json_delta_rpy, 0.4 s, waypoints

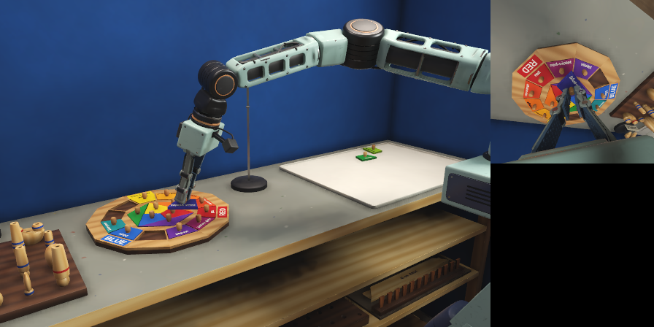R 490 560 94, 27 21 -94, -60 80 1, 12. Base. Camera -355 921 448, 81 -51 -30, -54 -84 -2

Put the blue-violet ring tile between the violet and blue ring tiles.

{"arm": {"position": {"x": -13.8, "y": 79.7, "z": -22.0}, "rotation": {"roll": 0.6, "pitch": -0.9, "yaw": 1.5}, "grip": 0.00}, "base": {"forward": 0.0, "left": 0.1, "turn_left": 0.0}}
